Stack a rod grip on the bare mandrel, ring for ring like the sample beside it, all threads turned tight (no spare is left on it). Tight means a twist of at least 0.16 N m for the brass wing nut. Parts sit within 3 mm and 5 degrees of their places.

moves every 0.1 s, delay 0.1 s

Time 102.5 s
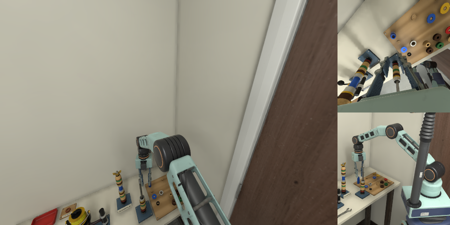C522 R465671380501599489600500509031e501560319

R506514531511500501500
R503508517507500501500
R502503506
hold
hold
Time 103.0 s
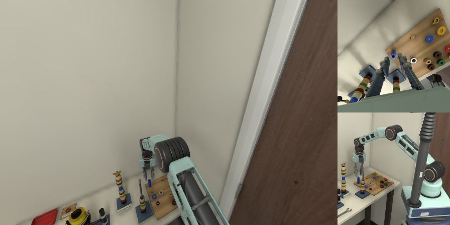C522 R467675388500600500600500509031e502562320

hold
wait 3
R499511500
R499521500
R500527501
R500526501
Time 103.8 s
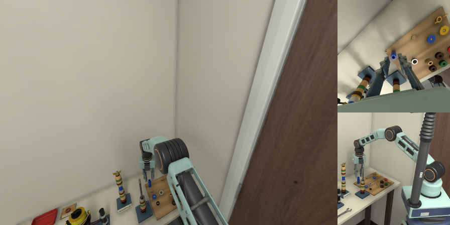C522 R466681388500600500600500509031e501566321

R500517500
R500507500
hold
hold
hold
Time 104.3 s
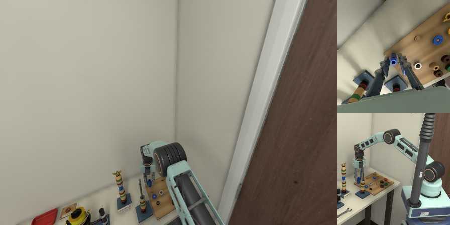C522 R467688388500600500600500509031e500569322

R499499500500500500483
hold
R500500500
hold
hold
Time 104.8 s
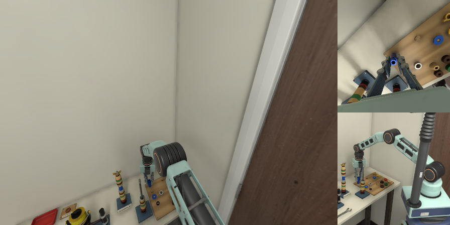C522 R466687388500600500600500509020e500569322

hold
R500500500500500500490
hold
hold
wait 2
R500487500
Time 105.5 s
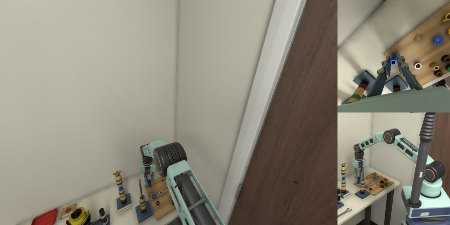C522 R466687388500600500600500509020e500569322

R500472500
R500458499
R500452498
R500449497
R500448496
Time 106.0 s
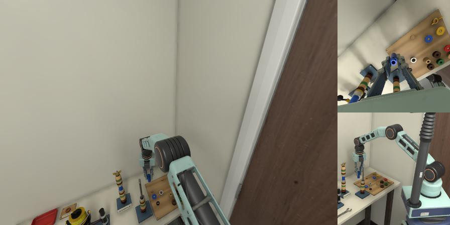C522 R466668388500600501600500509020e503556317

R499448494
R499449493
R498449491
R498451488
R497452483
